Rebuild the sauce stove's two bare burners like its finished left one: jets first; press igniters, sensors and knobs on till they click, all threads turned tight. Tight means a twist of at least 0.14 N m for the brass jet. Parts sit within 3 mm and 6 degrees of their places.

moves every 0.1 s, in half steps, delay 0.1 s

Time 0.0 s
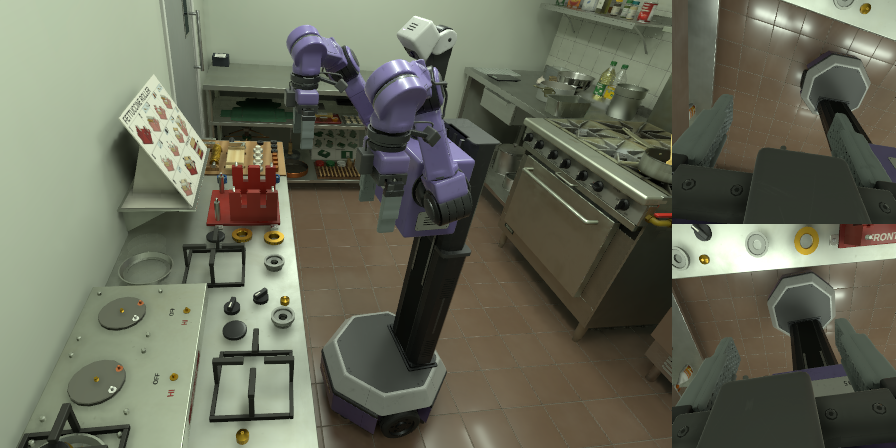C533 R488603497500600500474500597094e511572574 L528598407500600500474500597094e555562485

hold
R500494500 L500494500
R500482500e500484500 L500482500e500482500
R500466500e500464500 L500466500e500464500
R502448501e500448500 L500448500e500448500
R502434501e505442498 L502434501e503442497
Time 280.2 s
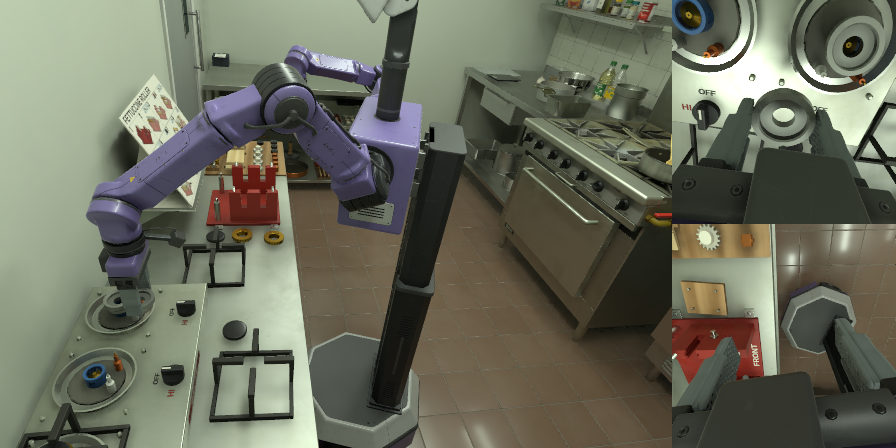C533 R475634610500600500595500533094e552597642 L416653396500600500486500599057e484554418

L453504375
L460534391498498499500
L468562415
L479570447
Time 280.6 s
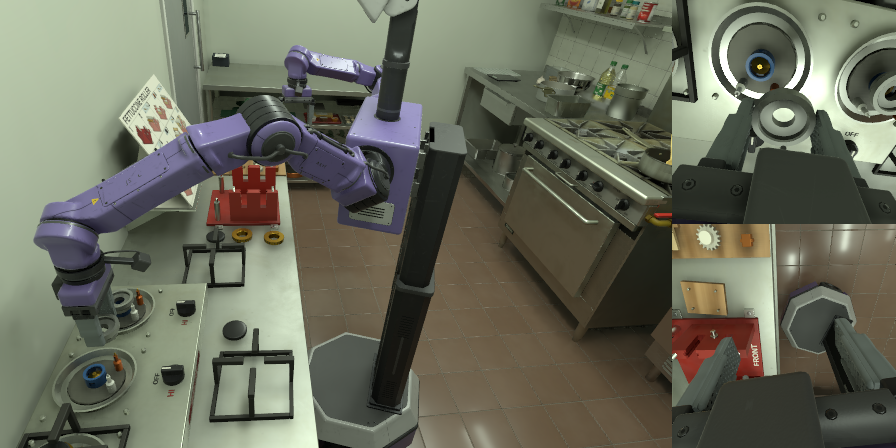C533 R476634610500600500595500533094e552597642 L408653375500600501485499599057e478566410

L488562474
L497540492
L500520500499500502500
hold
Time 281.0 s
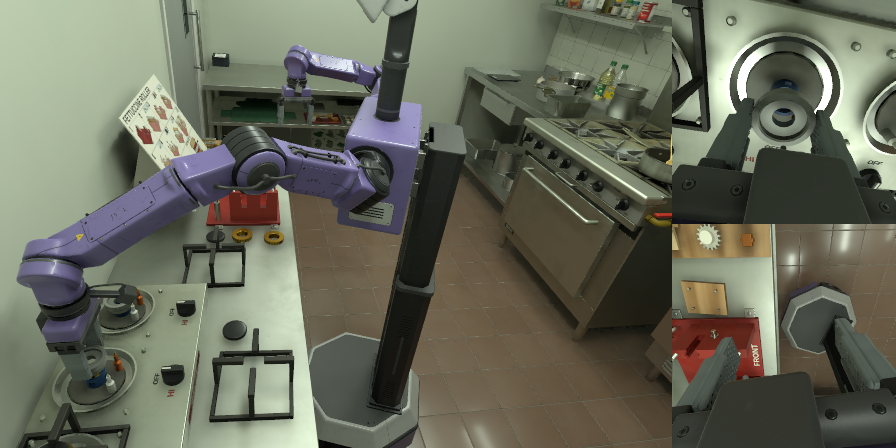C533 R475634610500600500595500533094e552597642 L406663368501600500484500599057e473576407

hold
hold
L500498500
hold
hold
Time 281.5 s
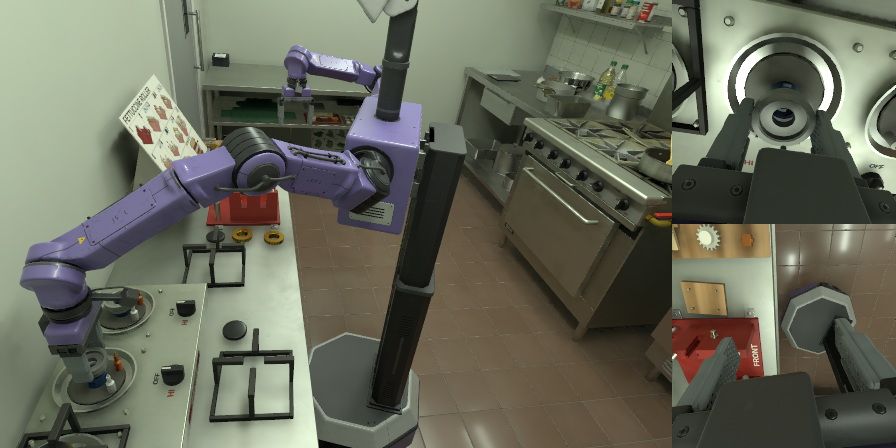C533 R475634610500600500595500533094e552597642 L406664368500600500484500599057e473577407

L499496502
hold
hold
hold
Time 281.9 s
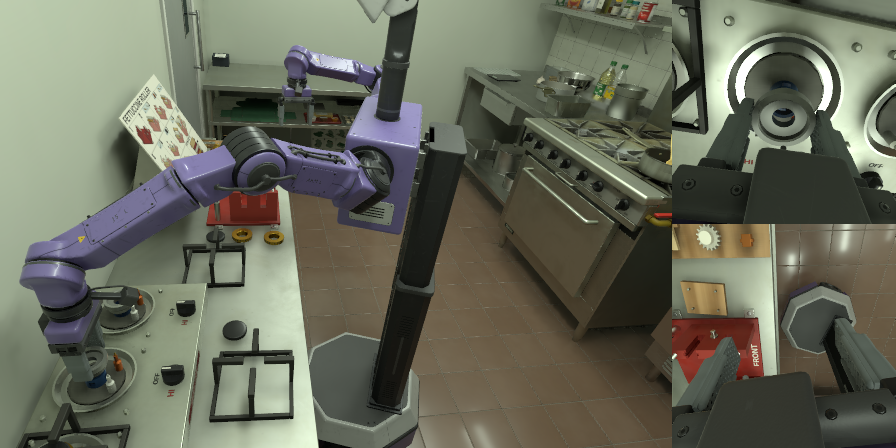C533 R475634610500600500595500533094e552597642 L405664369500600500484500599057e473576407

L502506501
L503510499
L503518499
L501518498
L500520500
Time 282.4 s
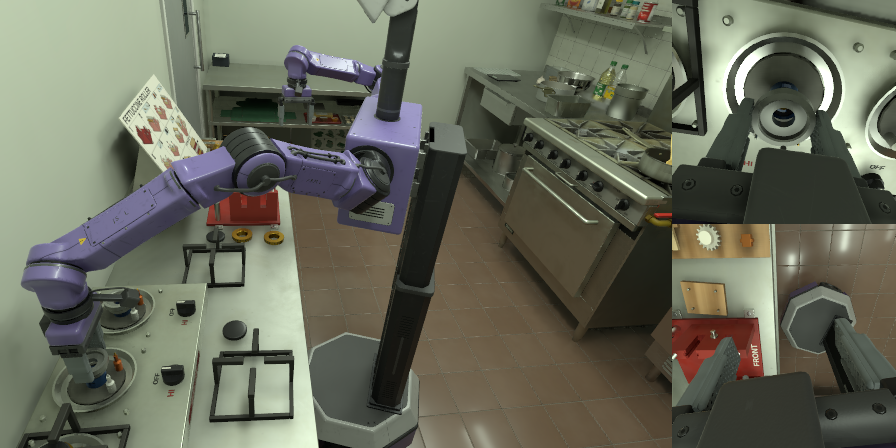C533 R475634610500600500595500533094e552597642 L406665369500600500484500599057e473577407

L500518500
hold
L502506501
hold
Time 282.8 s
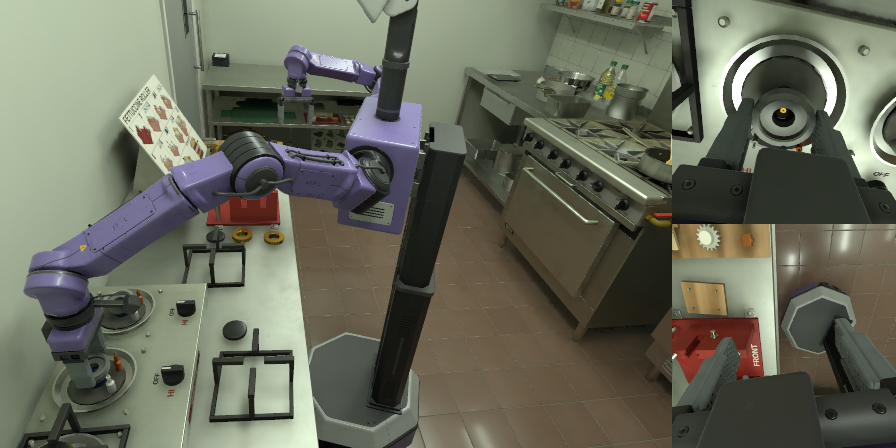C533 R475634610500600500595500533094e552597642 L406668368500600500484500599057e472579406

hold
hold
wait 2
L500502500502500501515
hold
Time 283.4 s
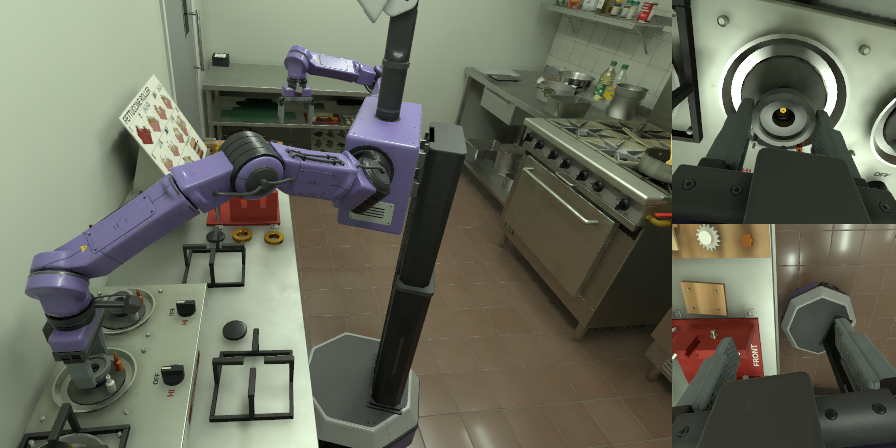C533 R475634610500600500595500533094e552597642 L406668369500600500484500599057e472578406

hold
hold
hold
hold
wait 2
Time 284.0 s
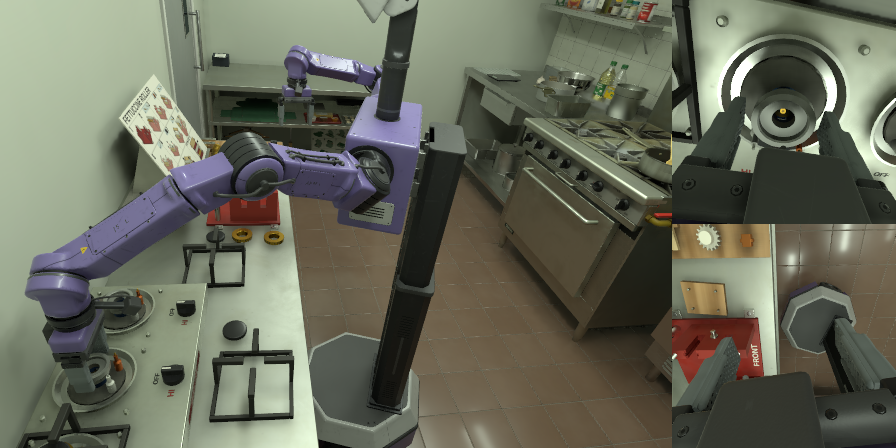C533 R475634610500600500595500533094e552597642 L406669369500600501484499599072e472579406

hold
L500502500
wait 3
L500478500
L503454503500502500500
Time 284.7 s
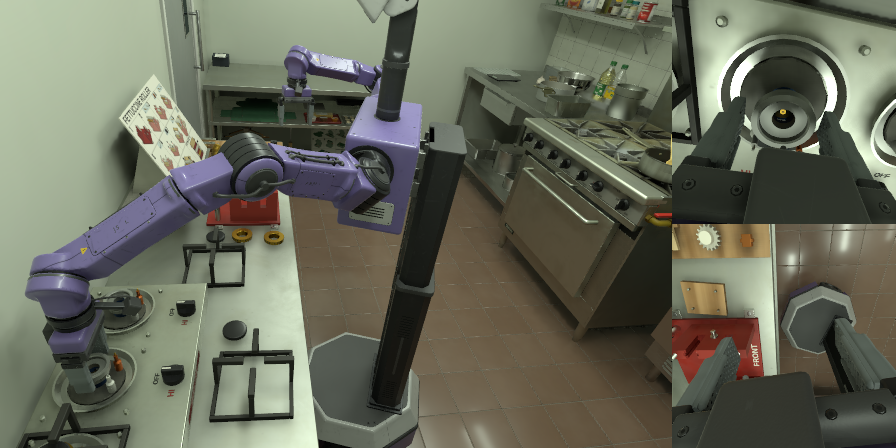C533 R475634610500600500595500533094e552597642 L406669369500600501484499599072e472579406

L510430525500510500500
L520422548498518499500
L528436566498530499500
L533458570498538499504
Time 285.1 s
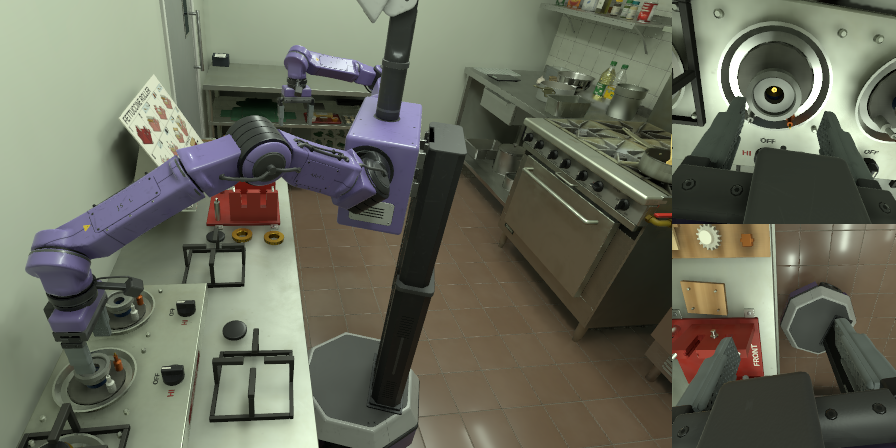C533 R475634610500600500595500533094e551597642 L408657375500600500493500600072e477568408

L536480576500544500500
L537494583500548500500e542452507
L540504592501548498500e541454511
L545508602501548498500
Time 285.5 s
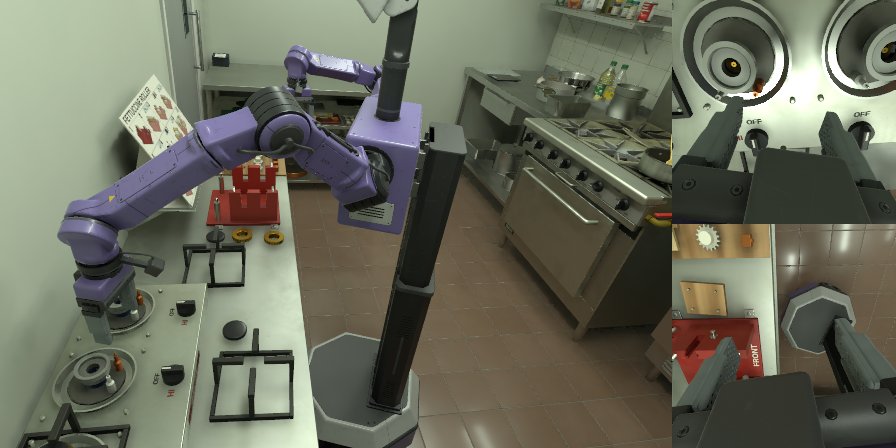C533 R475634610500600500595500533094e551597641 L414655388499600500519501598076e484559411

L548510610501548498500
L549514613502548501500
L549514613502548501500
L549516613502548501500
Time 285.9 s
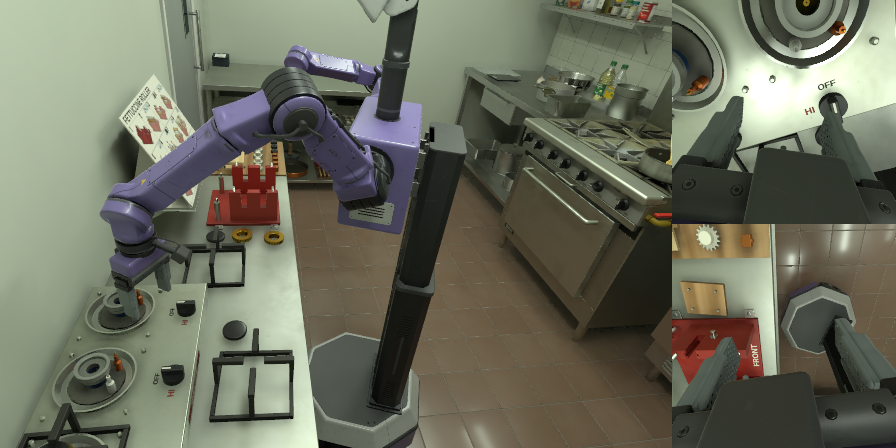C533 R475634610500600500595500533094e551596642 L421657404499600500542501591076e488553413

L549516613501548498500
L551516613501548498500
L551516613501548498500
L551514613500548500500
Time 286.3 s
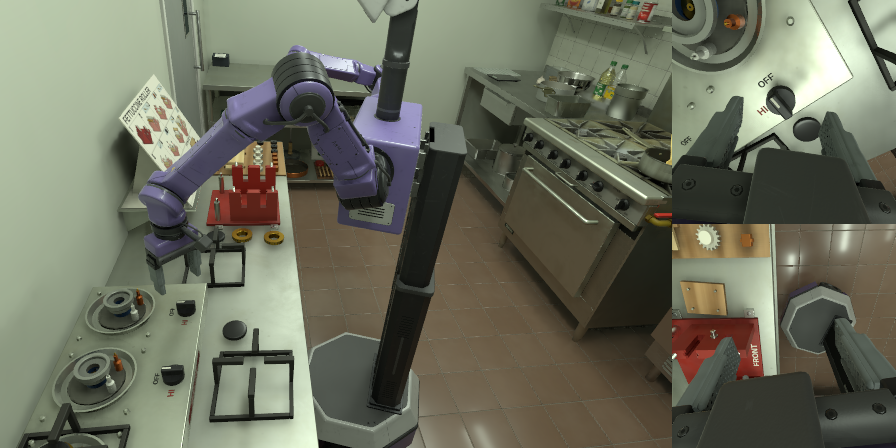C533 R475634610500600500595500533094e551596642 L431660425500600500568500573076e492548419

L549514613500548500500e503486525
L549516613500548500500
L549516613503548499500
L549516613503548499500
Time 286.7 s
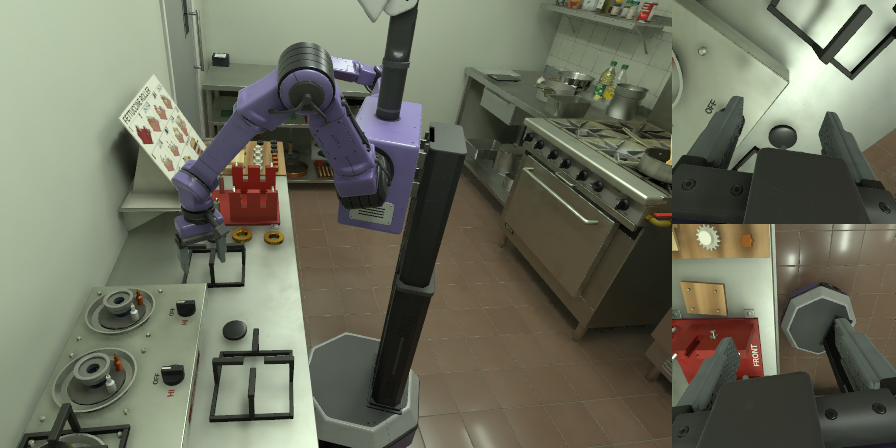C533 R476634610500600500595500533094e551596642 L438662441499600499584501554076e493546423

L551516613501548498500
L549514613500548500500
L551516613500548500500
L551516613503548499500
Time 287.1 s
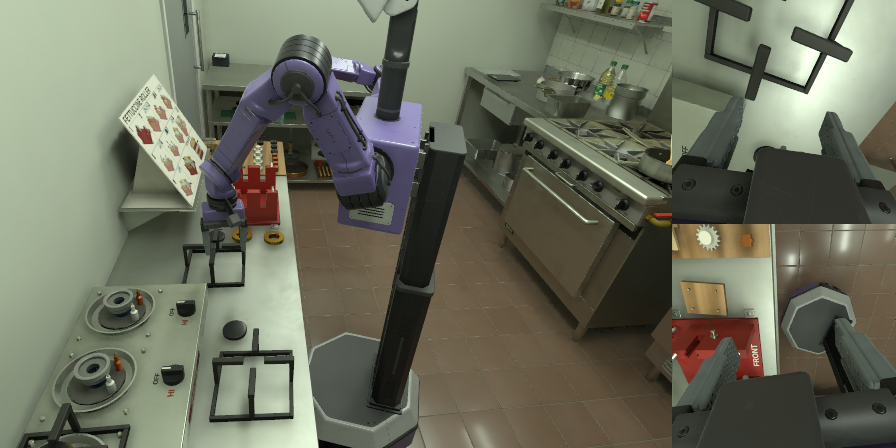C533 R475634610500600500595500533094e552596642 L448665462499600499597501526076e490544433

L549516613503548499500
L549516613503548499500
L547514612502548501500
L547516612502548501500
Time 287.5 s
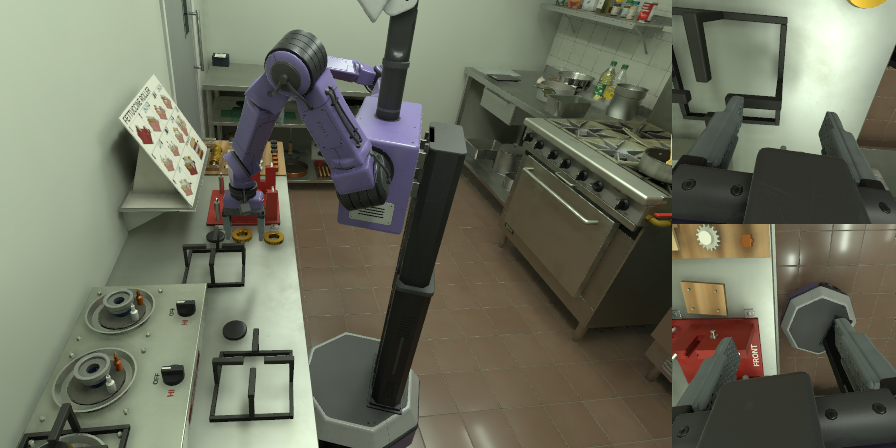C533 R475634610500600500595500533094e552596642 L455667479500600500600500502076e487544441

L545518607502548501500
L542522599501548498500
L535526588501548498500
L532532579501546498500
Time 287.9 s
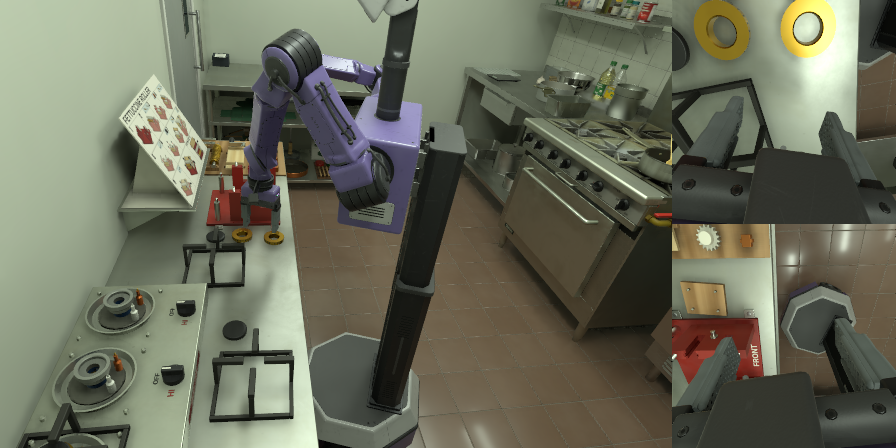C533 R476634610500600500595500533094e552596642 L463671496500600499597500474076e484545453

L530548573502540501500
L529564569502532501500
L523568553502522501500
L513560535503514499500
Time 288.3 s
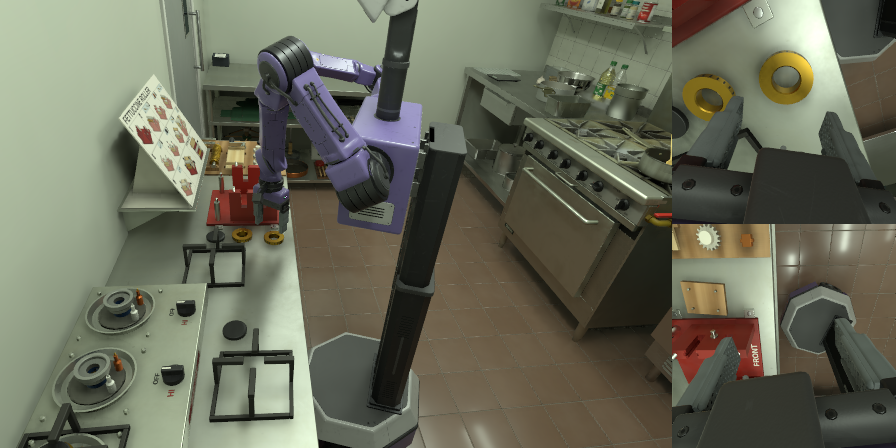C533 R476634610500600500595500533094e552596642 L469680509500600499587500452076e479553469

L505540515
L501520503502504501500
hold
hold
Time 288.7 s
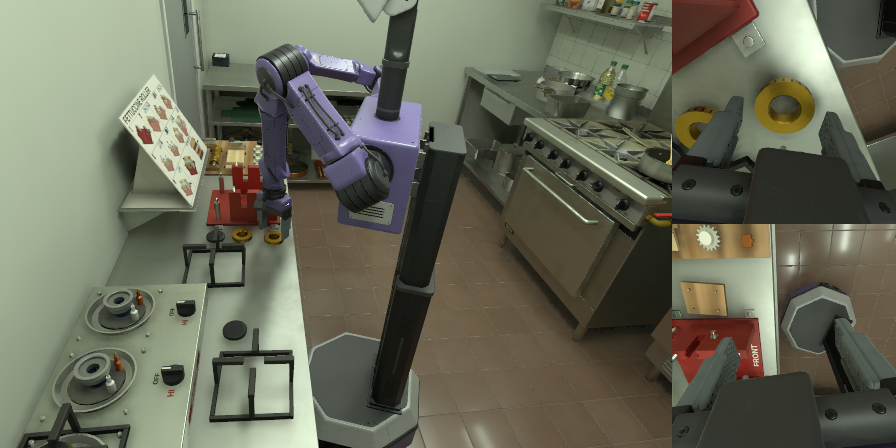C533 R475634610500600500595500533094e552597642 L469685511500600500586500448076e478556473

hold
hold
L501512498
L501524498499500497500
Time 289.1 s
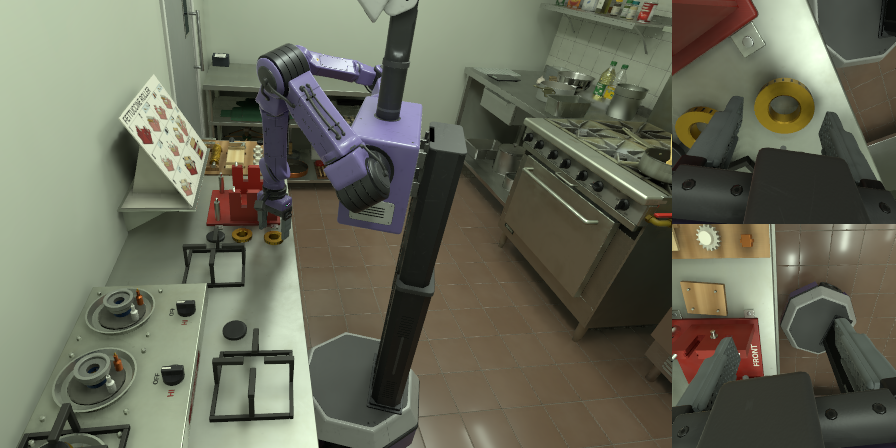C533 R476634610500600500595500533094e552597642 L469685511499600500586501448076e478556473

L501532498
L500530500
L500520500
hold
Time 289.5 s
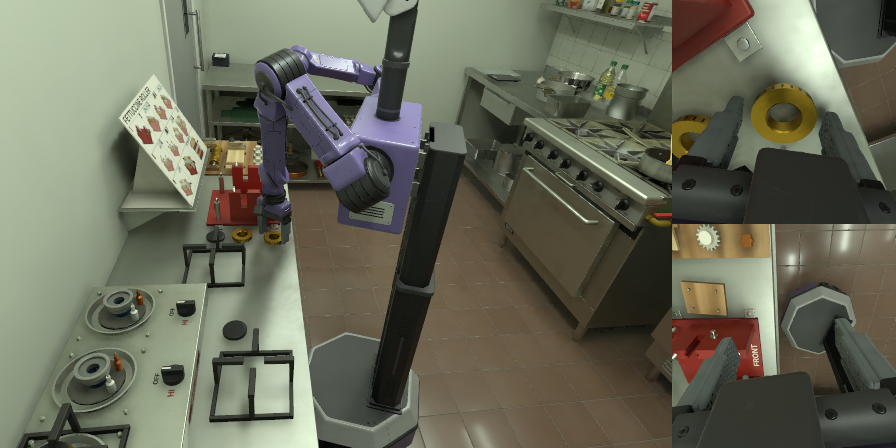C533 R475634610500600500595500533094e552597642 L469690511501600500586499448076e476559476

hold
hold
L501500498500500500460
L500500500500500500460
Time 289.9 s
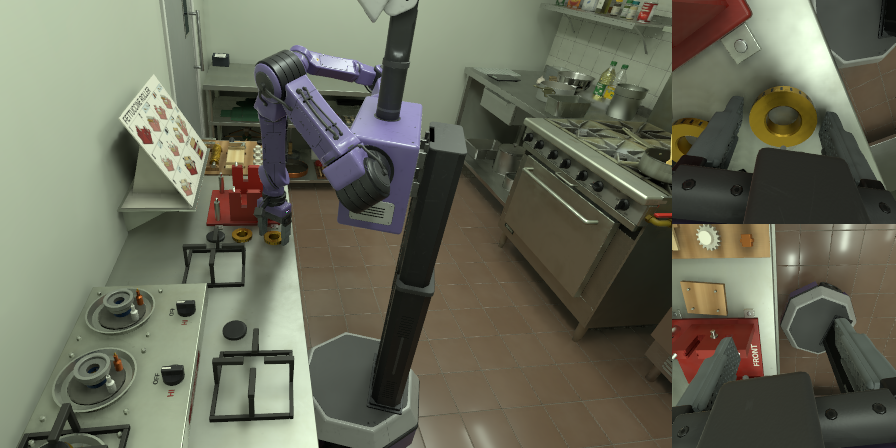C533 R476634610500600500595500533094e552597642 L469691511501600500586499448076e476559477

L500500500500500500460
L500500500500500500490
L500500500500500500490
L500500500500500500490
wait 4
L498478499500496500500e503486480
L498452495500494500500e509472459
L493418485500486500500e518448425
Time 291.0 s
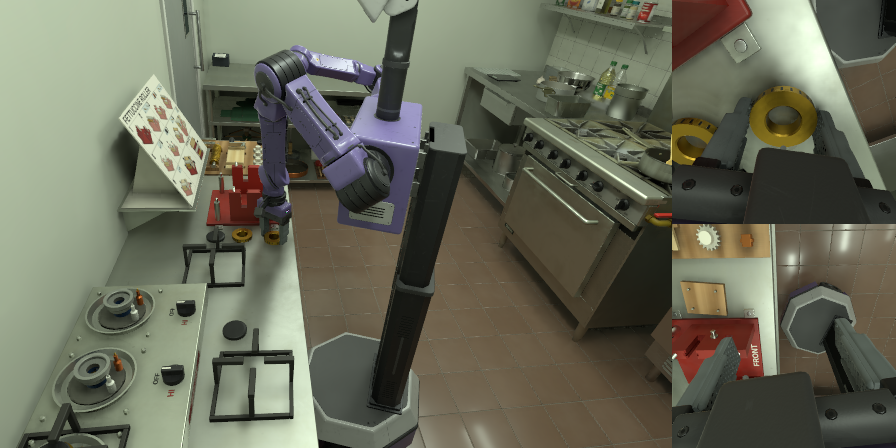C533 R475635610500600500595500533094e552597642 L469690511501600500586499449061e477558475

L489396468500480500500e528440404
L479396449500472500500e532440392
L472408434500464500500e536448394
L465432418500458500500e534462404
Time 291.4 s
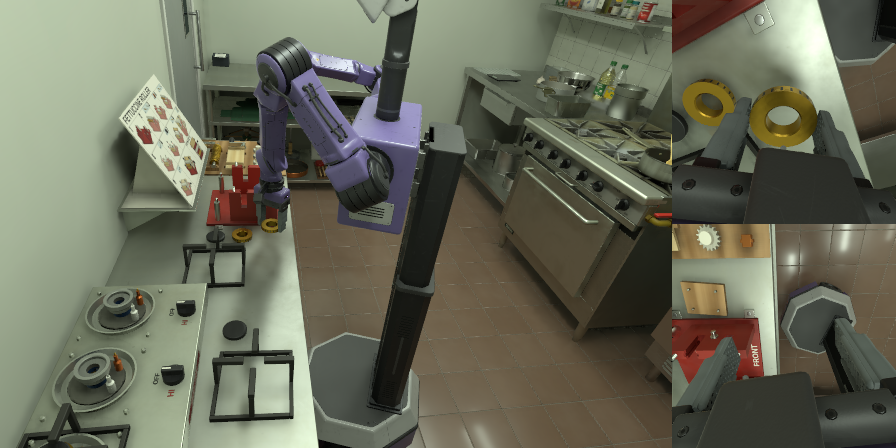C533 R475634610500600500595500533094e552597642 L467676507500600500591500458061e480550463

L460450408500454500500
L456466396498452499500
L451476385498450499500
L449484376498450499500
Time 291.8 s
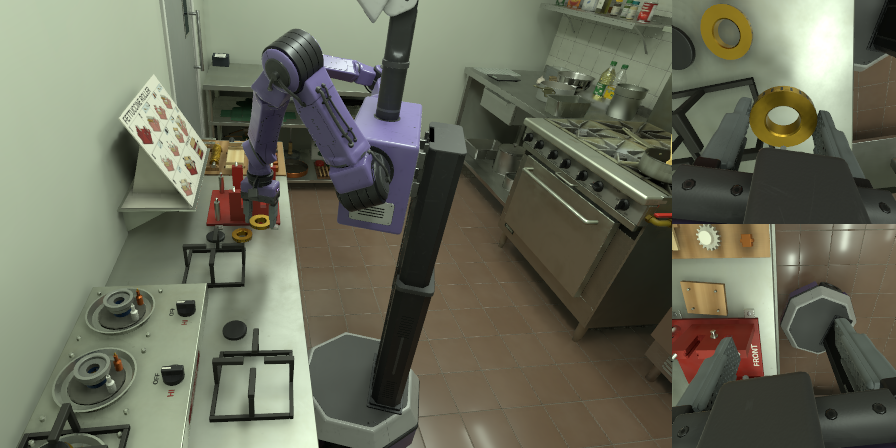C533 R475635610500600500595500533094e552597642 L461666493500600501598500481061e486544447

L444488372500450500500
L443490369499450502500
L443492367497450501500
L443492367497450501500
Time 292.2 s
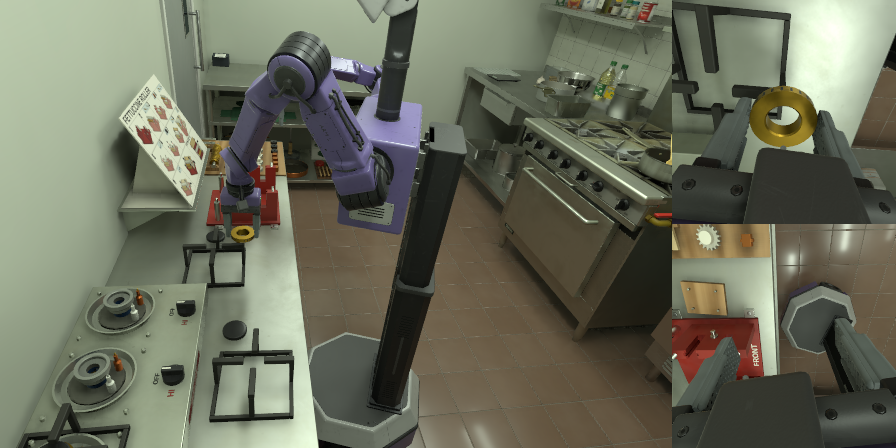C533 R475634610500600500595500533094e552597642 L452664472500600501600499510061e490544434

L443490367498450499500
L443490367498450499500
L443490367498450499500e508516452
L443490367497448501500e504518455
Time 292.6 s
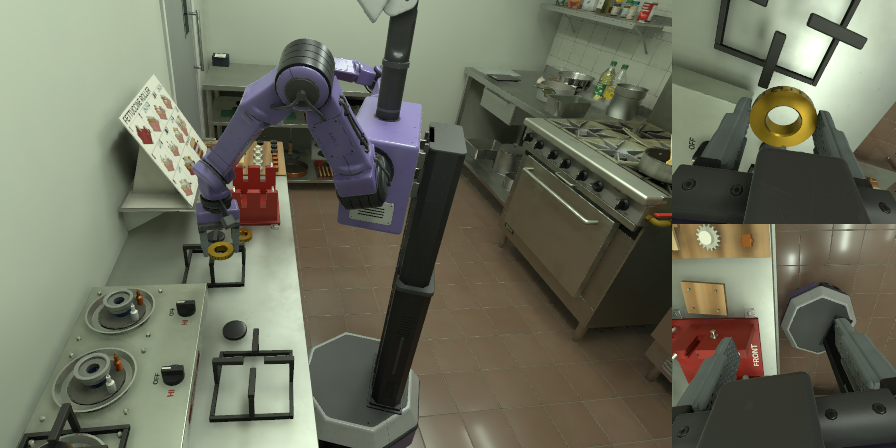C533 R475634610500600500595500533094e552597642 L442662451500600501593499537061e493545425

L443490367497448501500e500520460
L443490367497448501500
L444490365498450499500
L443490367498450499500
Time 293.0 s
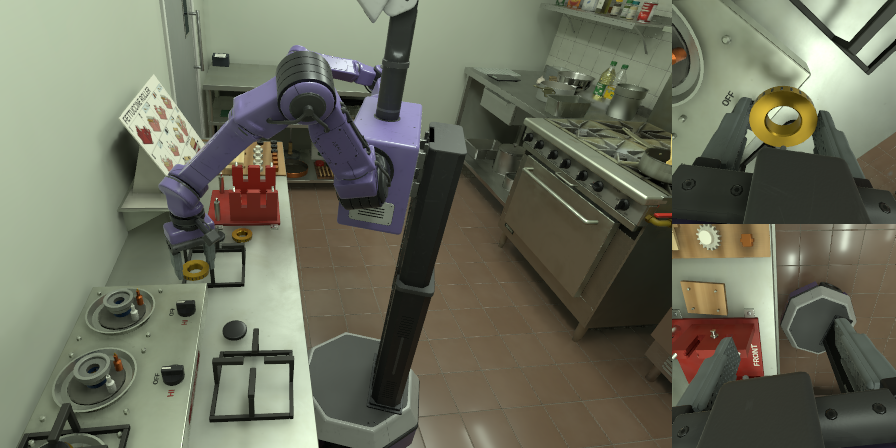C533 R475634610500600500595500533094e552597642 L433661430500600501578499562061e493548417

L443490367498450499500
L443490367497450501500
L443490367497450501500
L445490370499450502500
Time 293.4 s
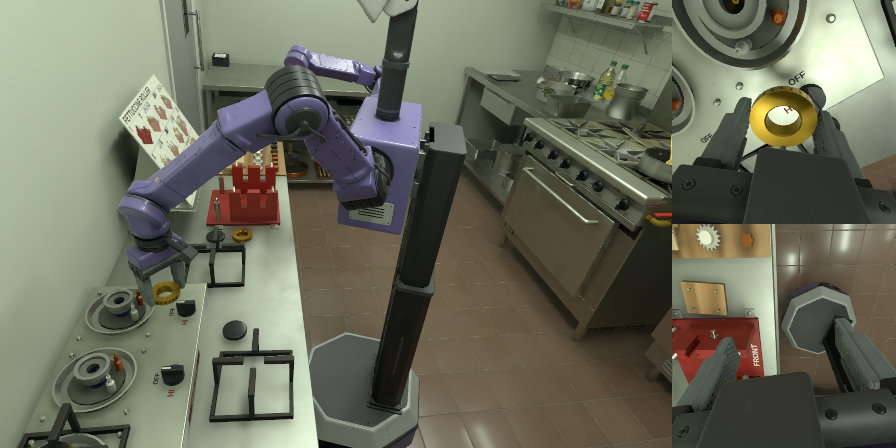C533 R475634610500600500595500533094e552597642 L423659408501600500557499582061e489553413

L447490375499450502500
L450492383499452502500
L455496393497452501500
L459500405497456501500
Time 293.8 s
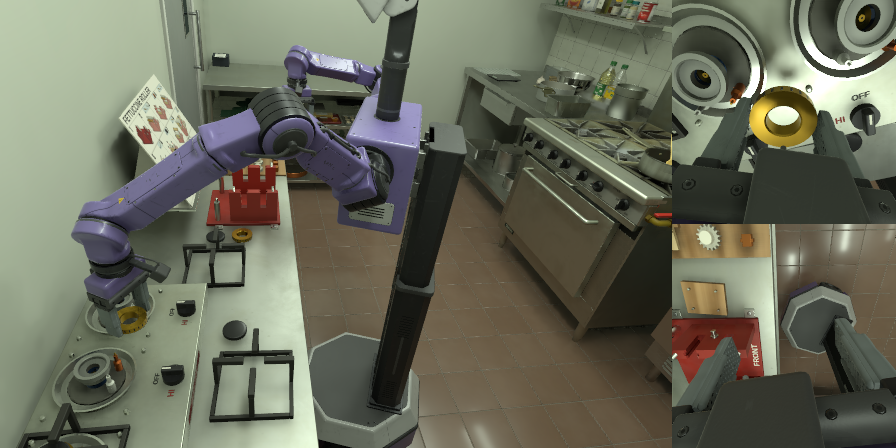C533 R475634610500600500595500533094e552597642 L414658387501600501532499595061e483561408

L464504416497462501500
L471512431497474501500
L477518447500484500500
L487516467500492500500
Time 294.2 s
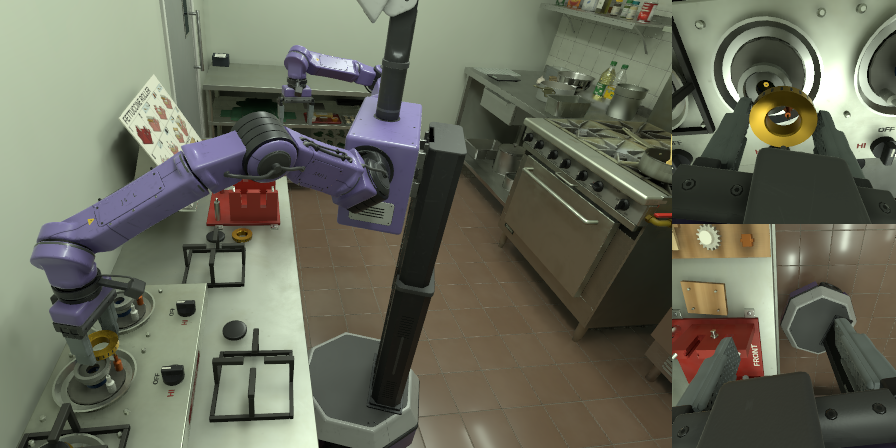C533 R475634610500600500595500533094e552597642 L408659372500600500510500600061e477571406

hold
hold
hold
hold
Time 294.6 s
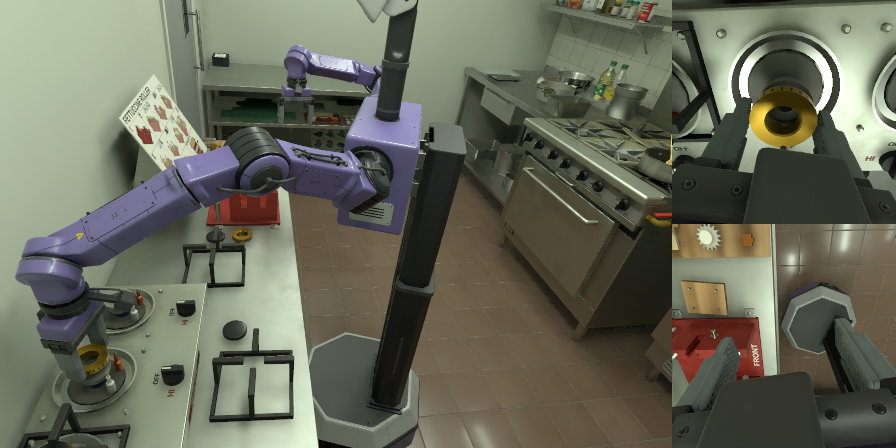C533 R475634610500600500595500533094e552597642 L406661368500600500506500600061e475576405

hold
L497506501
L497514503499502502500
L497522503
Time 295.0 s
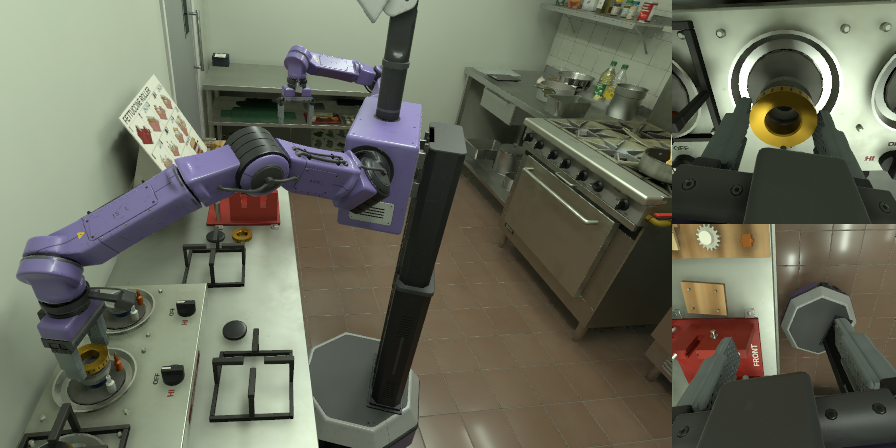C533 R475634610500600500595500533094e552597642 L406661368500600500506500600061e475576405

L499524502
L502516501
hold
hold
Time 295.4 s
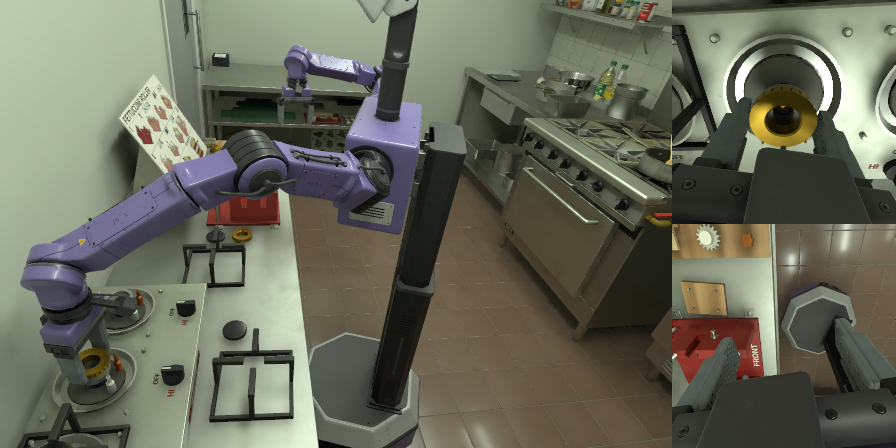C533 R475634610500600500595500533094e552597642 L405665369500600500507500600061e474577405

hold
hold
L500502500500500500515
hold
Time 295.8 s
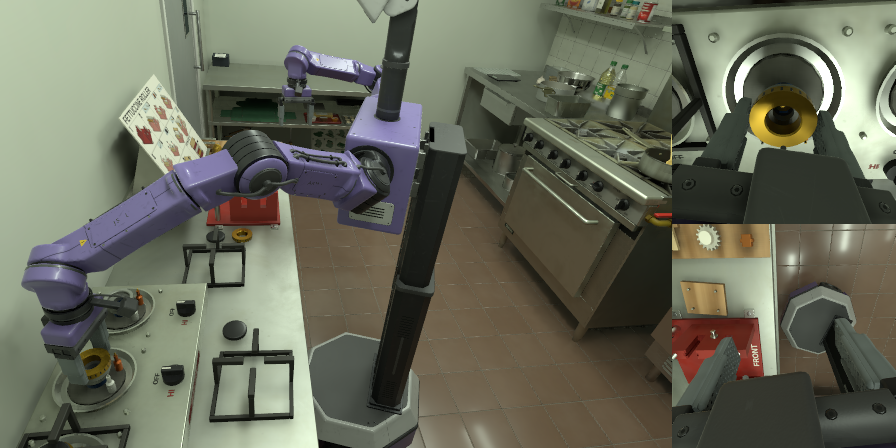C533 R475634610500600500595500533094e552597642 L406665369500600500507500600064e474577405

hold
hold
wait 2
L500478500
L500456504
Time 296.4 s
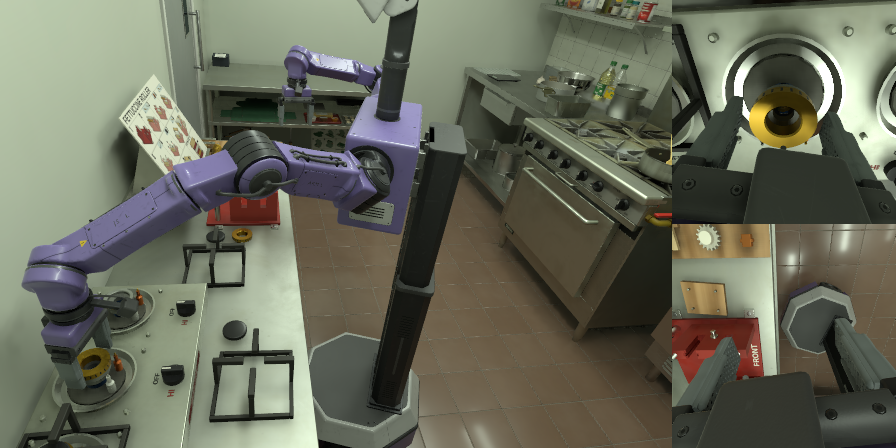C533 R475634610500600500595500533094e552597642 L406665369500600500507500600076e474577405

L505432526500504500500e525454507
L516424553500510500500e536432513
L524438588498520499500e543420523
L532458613498528499500e542418531
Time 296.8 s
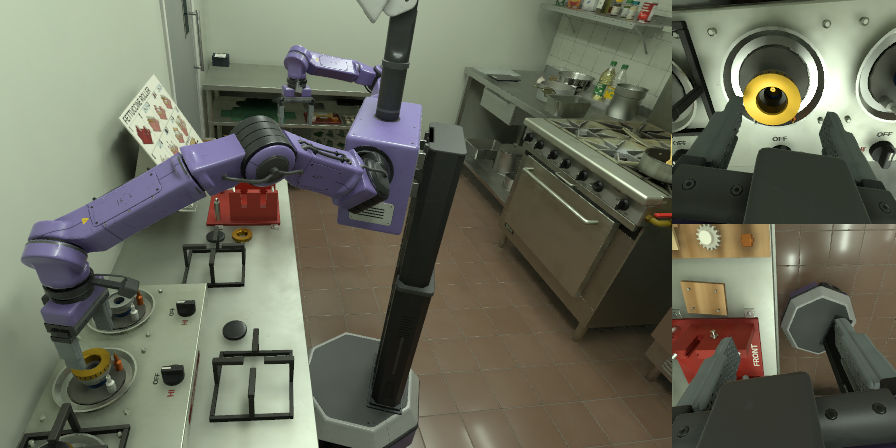C533 R475634610500600500595500533094e551597641 L407654375499600500512500599076e479567407

L535484629499532497500
L538500632501530498500
L537512634501528498500
L537516634503528499500
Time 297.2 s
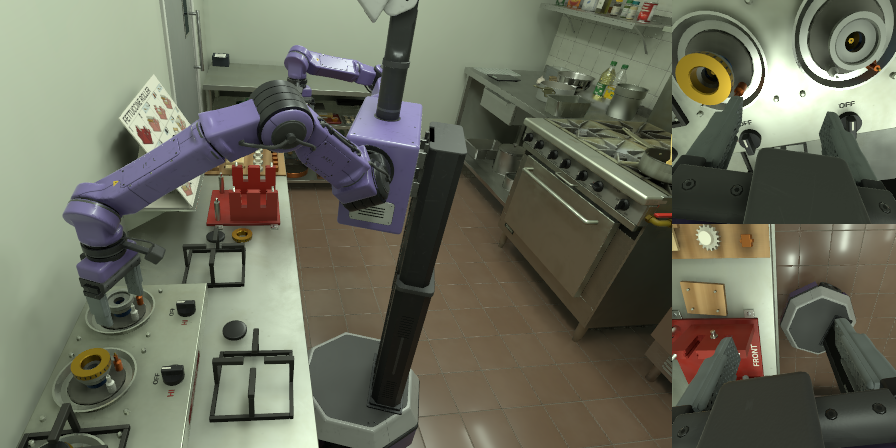C533 R476634610500600500595500533094e552596642 L412652394499600499527501596076e484558412

L537516634503528499500
L536516636502526501500
L536516636500526500500
L536518636500526500500
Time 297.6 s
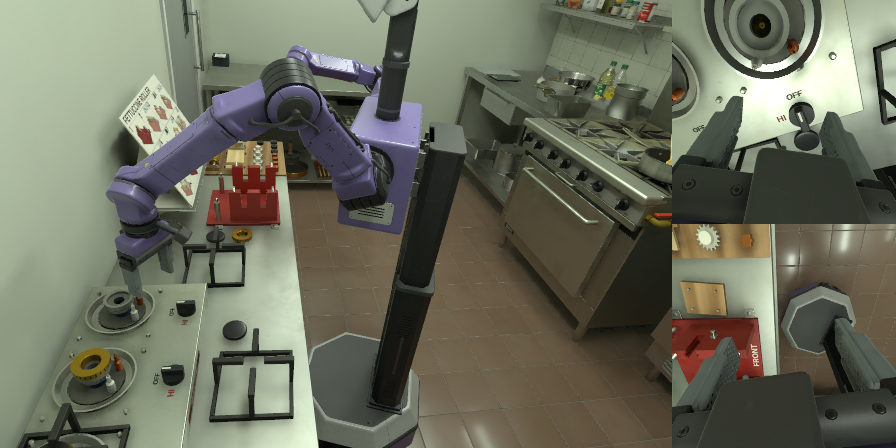C533 R476634610500600500595500533094e551596642 L419655416499600500541501591076e487551419

L537518634501526498500
L537518634501526498500
L537516634501526498500e497488548
L537516634503526499500e494490549
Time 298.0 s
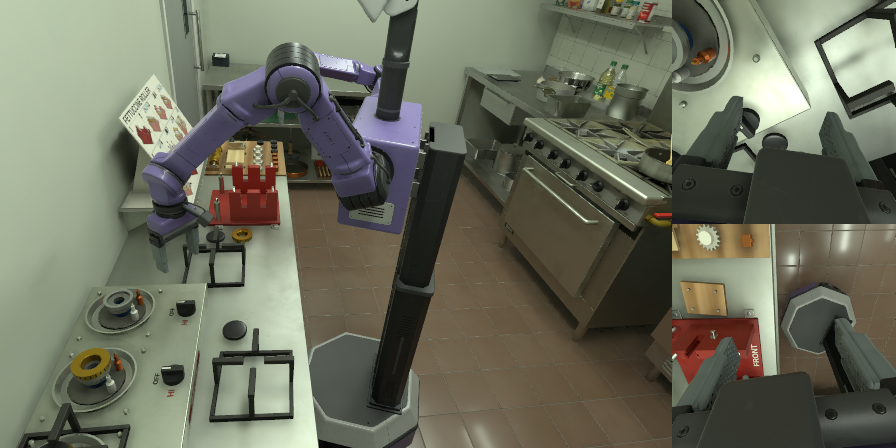C533 R475634610500600500595500533094e551596642 L425658439500600499555501584076e487547428

L537516634503526499500e491494552
L537516634502526501500e488494560
L537518634500526500500
L535518633500526500500
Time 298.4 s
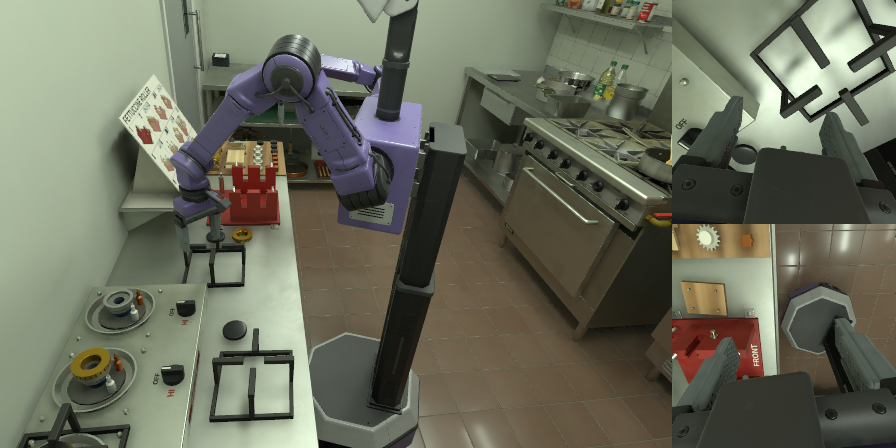C533 R475634610500600500595500533094e551597642 L431660461500600499567501575076e486545438

L535518633503524499500
L535518633503526499500
L535522633503526499500
L536528631502528501500
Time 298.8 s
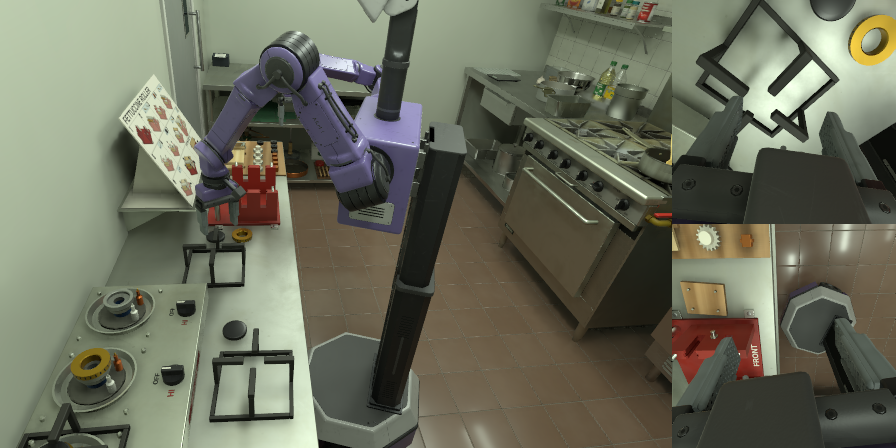C533 R475634610500600500595500533094e552596642 L437663483500600499577501564076e484546450

L533544626502530501500
L530558618502530501500
L525578597501524498500
L519590574503518499500
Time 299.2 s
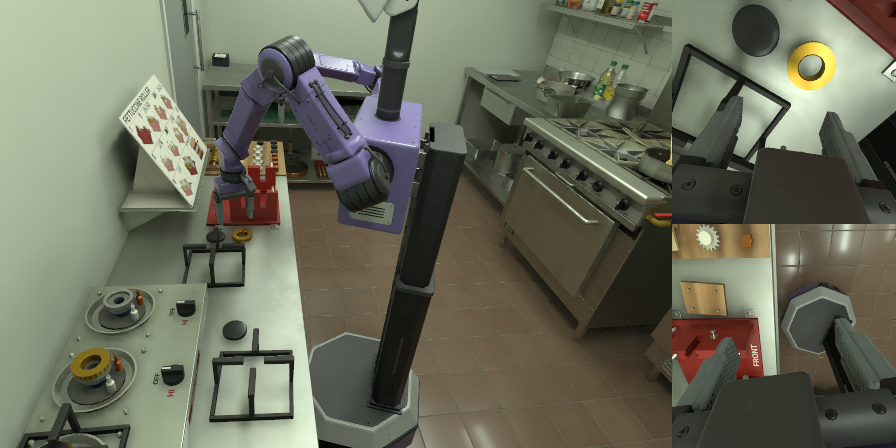C533 R476634610500600500595500533094e552596642 L443671503500600499586501550076e481550464

L511584545502512501500
L505568521502508501500
L500540506
L500520500
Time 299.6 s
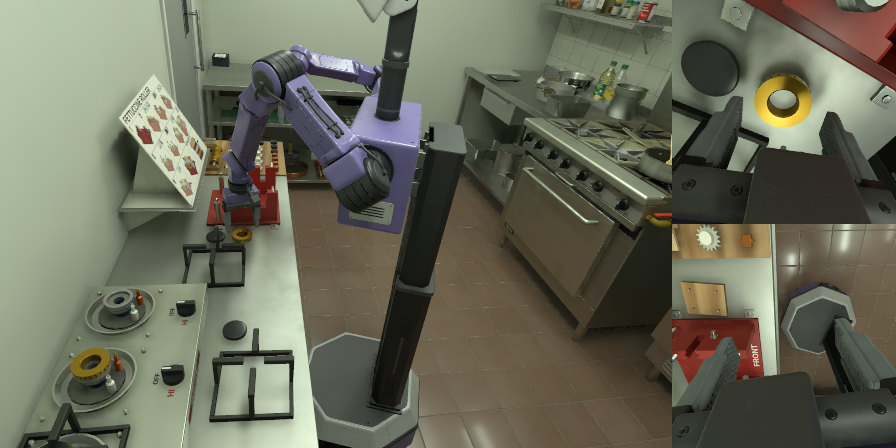C533 R475634610500600500595500533094e552596642 L445684511500600499590500544076e475559474

hold
hold
hold
L498510499
L498522499
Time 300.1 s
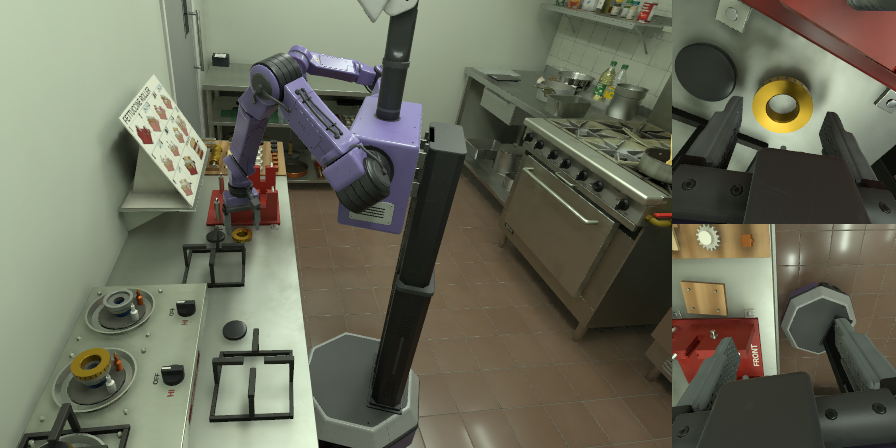C533 R475634610500600500595500533094e552597642 L445686511500600500590500544076e474561475

L498530499
L498530499
L498520499
hold
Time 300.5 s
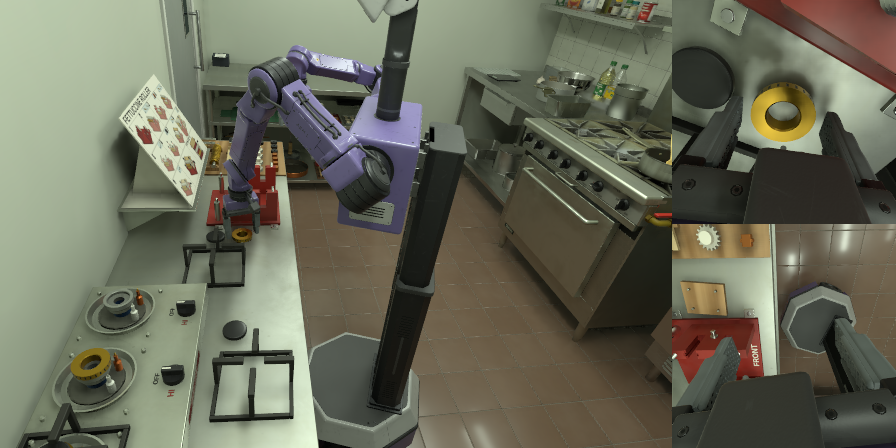C533 R475634610500600500595500533094e552597642 L445690511500600500590500544076e473563477

hold
hold
L500500500502500501460
L500500500502500501460
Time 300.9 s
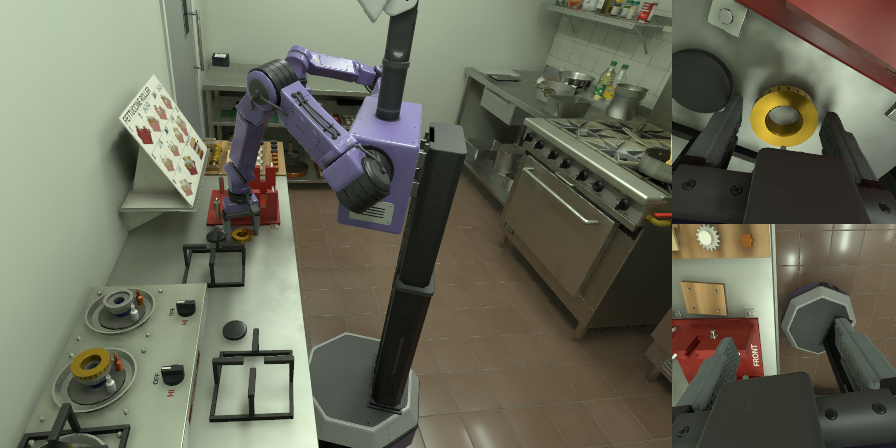C533 R476634610500600500595500533094e552597642 L445691511500600500590500544076e472564477

L500500500500500500460
L500500500500500500490
L500500500500500500490
L500500500500500500490
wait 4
L500480500500498500500
L499456497500496500500
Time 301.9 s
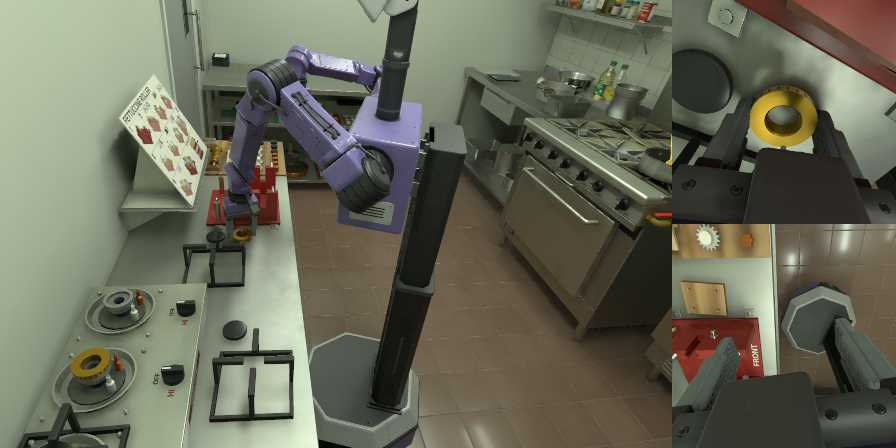C533 R475634610500600500595500533094e552597642 L445691511500600500590500544060e472564477

L494422487500492500500
L490400475500486500500
L481394454500478500500
L472400434500470500500
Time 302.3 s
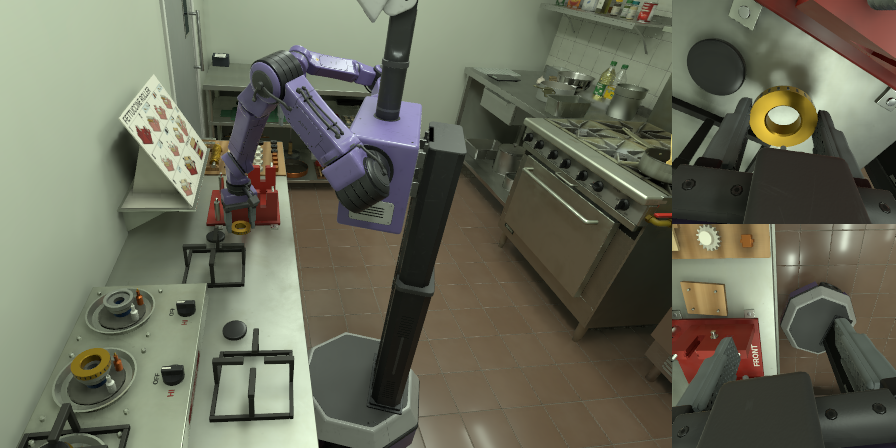C533 R475635610500600500595500533094e552596642 L444681509500600500588500547060e476558472

L462418413500464500500
L455436399500458500500
L449454387500458500500
L445466379500458500500
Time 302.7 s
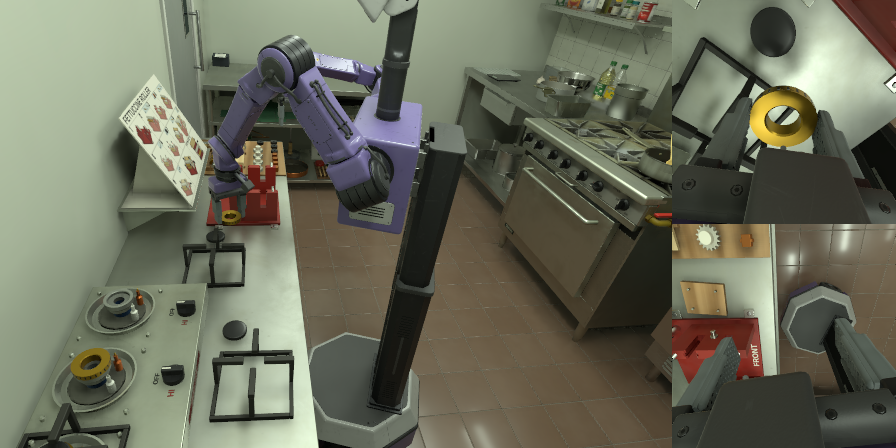C533 R475634610500600500595500533094e552597642 L438666497499600500578500563060e481549461

L445474374500460500500
L443478374498460499500
L443480374498460499500
L443482374498460499500e492510441
